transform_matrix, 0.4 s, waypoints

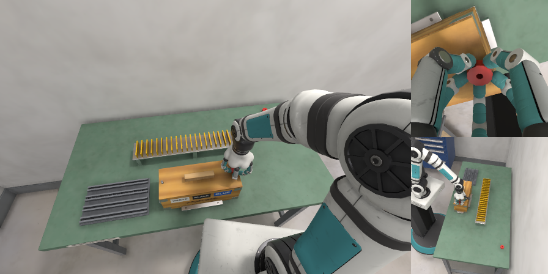R 384 117 156, 0 0 -100, -86 -51 0, 28, tips 0 -22 146, 20 -7 146, 13 18 146, -13 17 146, -20 -7 147. Base. Camera 16 196 826, 61 7 -79, 12 -99 0
matrix: 0.508 -0.862 -0.003 0.384 -0.862 -0.508 -0.003 0.117 0.001 0.004 -1.000 0.156; gripper: 0.028; thumb: 0.000 -0.022 0.146; index: 0.020 -0.007 0.146; middle: 0.013 0.018 0.146; ring: -0.013 0.017 0.146; little: -0.020 -0.007 0.147
base: 0.000 0.000 0.000

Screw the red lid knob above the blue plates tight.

matrix: 0.658 -0.753 0.005 0.384 -0.753 -0.658 -0.002 0.117 0.005 -0.002 -1.000 0.157; thumb: 0.000 -0.023 0.146; index: 0.020 -0.008 0.146; middle: 0.013 0.019 0.146; ring: -0.013 0.018 0.147; little: -0.021 -0.007 0.148
